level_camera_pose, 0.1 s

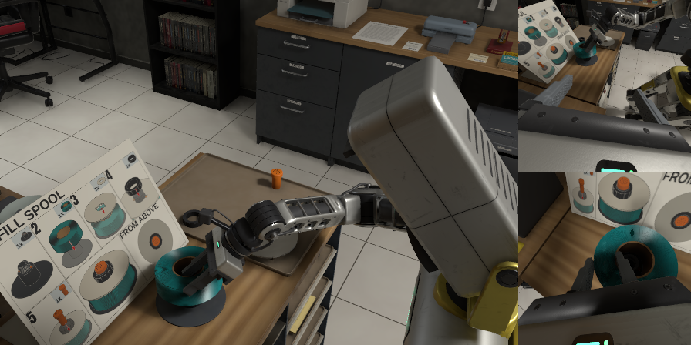R -127 767 697, -72 69 -12, -16 0 99, 39. L -100 603 289, 18 44 88, 94 18 -28, 110. Base. Camera 1675, 1 58 82, 100 -2 0
R468692424428569488484500599039 L475651322518544588594518472110 B500500500

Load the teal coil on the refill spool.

R469692424428568489484499599030
